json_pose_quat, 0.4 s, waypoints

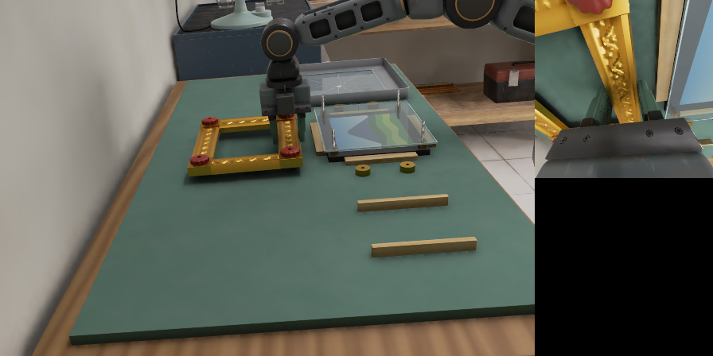R 662 144 49, -1 0 -100, -96 -30 1, 41. Base. Camera 359 1165 448, 30 -86 -42, -95 -29 -8
{"arm": {"position": [0.662, 0.144, 0.049], "rotation": [0.005, 0.805, -0.593, -0.003], "gripper": 0.041}, "base": [0.000, 0.000, 0.000]}

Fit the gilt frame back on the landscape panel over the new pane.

{"arm": {"position": [0.637, 0.132, 0.107], "rotation": [0.000, 0.805, -0.593, 0.000], "gripper": 0.032}}
